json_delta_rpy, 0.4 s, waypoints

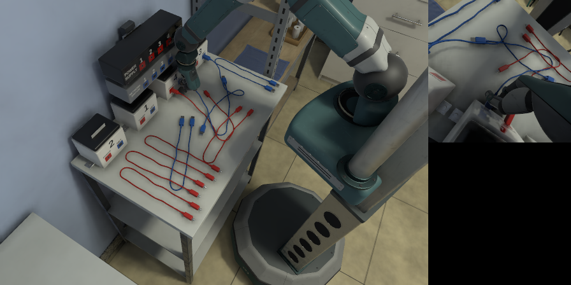R 580 230 34, 62 19 -77, -74 -21 -64, 0, tips 49 56 112, 21 47 119, 5 40 64. Base. Camera -109 656 841, 42 -38 -82, -61 -79 5

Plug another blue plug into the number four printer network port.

{"arm": {"position": {"x": 8.8, "y": 3.7, "z": -1.5}, "rotation": {"roll": 0.2, "pitch": -0.4, "yaw": 0.5}, "thumb": {"thumb_x": -12.9, "thumb_y": -0.5, "thumb_z": 3.8}, "index": {"index_x": 0.2, "index_y": -4.0, "index_z": -1.4}, "middle": {"middle_x": 0.0, "middle_y": 0.3, "middle_z": 0.4}}, "base": {"forward": 0.3, "left": 0.0, "turn_left": 0.0}}
